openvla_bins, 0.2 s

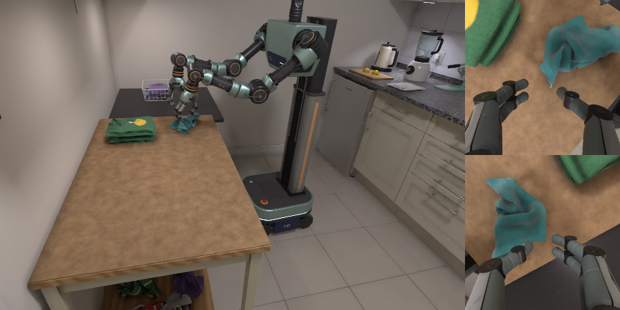R -309 -281 1505, -12 92 38, -97 -19 16, 29, tips 0 -24 146, 12 22 146, -12 23 146. L -238 -193 1358, -30 75 59, 68 -27 68, 44, tips 0 31 145, 12 -30 146, -12 -30 146. Base. Camera 632, 5 -86 -50

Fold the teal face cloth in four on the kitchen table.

129 139 133 129 133 126 60 128 128 128 128 128 128 128 128 128 128 136 138 127 124 125 90 128 128 128 128 128 128 128 128 128 128 128 128
